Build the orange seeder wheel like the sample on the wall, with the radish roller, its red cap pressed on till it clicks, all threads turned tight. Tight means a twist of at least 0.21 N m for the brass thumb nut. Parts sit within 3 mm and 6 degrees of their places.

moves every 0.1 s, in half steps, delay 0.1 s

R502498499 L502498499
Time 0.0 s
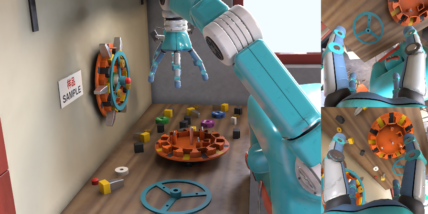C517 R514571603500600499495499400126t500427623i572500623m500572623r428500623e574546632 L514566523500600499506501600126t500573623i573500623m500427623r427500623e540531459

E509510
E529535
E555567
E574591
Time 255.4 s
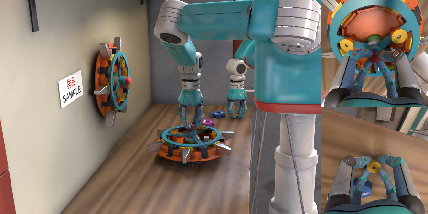C517 R580648683500600500432500426021t500483622i516500623m500517622r482500622e621535690 L524621582498600497562504579017t500515623i515500623m500485622r485500623e513530524

Ri484497492m501486493r516497492
Ri484497492m501486493r516497492
Ri484497492m501486493r516497492 L500492500
Ri484497492m501486493r516497492 L500484498
Ri484497492m501486493r516497492 L501478498
Ri484497492m501486493r516497492 L502478500
Ri484497492m501486493r516497492 L500482500
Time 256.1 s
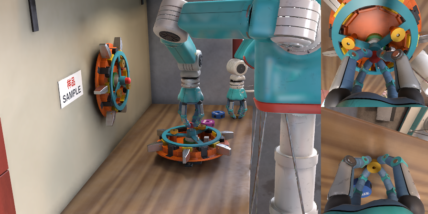C517 R580648683500600500432500426021t500483622i516500623m500517622r482500622e621535690 L524619582498600497562504578017t500515622i515500623m500485622r485500623e512528524

Ri484497492m501486493r516497492
Rt500512494i484497492m501487493r516497492
Ri484497492m501487493r516497492
Ri484497492m501486493r516497492
Ri484497492m501486493r516497492 L502500500500500498500
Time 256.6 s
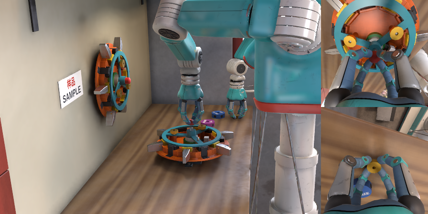C517 R580648683500600500432500426021t500483622i516500623m500517622r482500622e621535690 L524617582498600497562504579017t500515622i515500623m500485622r485500623e512527523

Ri484497492m501486493r516497492 L500506500500500492500
Ri484497492m501487493r516497492 L500508500501500489500
Ri484497492m501487493r516497492 L500506498501500494500
Ri484497492m502487493r516497492 L502504500
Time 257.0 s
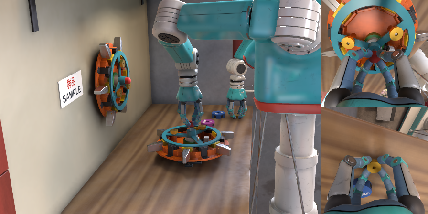C517 R580648682500600500432500426021t500483622i516500623m500517622r482500622e621535690 L524619582504600497562500579017t500515622i515500623m500485622r485500623e511530522

Ri484497492m502487494r516497492 L502506500
Ri484497492m502487494r516497492 L502508500
Ri484497492m502487494r516497492 L500508500
Ri484497492m502487494r516497492 L502506500
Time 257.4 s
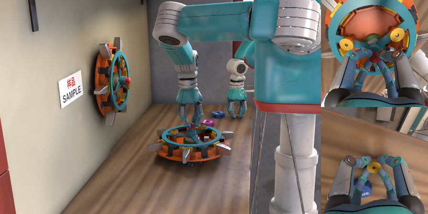C517 R580648683500600500432500426021t500483622i516500623m500517622r482500622e621535690 L524621582504600496562501578017t500515622i515500623m500485622r485500623e512531522

Ri484497492m502486494r516497492
Ri484497492m502486494r516497492
Ri484497492m502486493r516497492
Ri484497492m502486493r516497492
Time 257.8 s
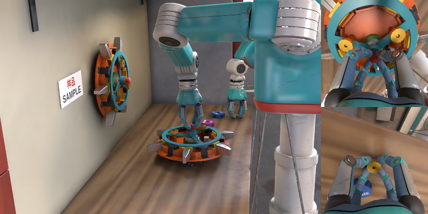C517 R580648683500600500432500426021t500483622i516500623m500517622r482500622e621535690 L524621582504600497562501578017t500515622i515500623m500485622r485500623e512532523

Ri484497492m502486493r516497492 L502502500t500483490i476501485m500523486r524501485
Ri484497492m502487493r516497492 L502510500t500477484i468501476m500531477r532501476
Ri484497493m502487494r516497492 L502518500m500532477
Ri484497493m502487494r516497492 L501524498
Ri484497492m502487493r516497492 L501532498m500532477r532500476
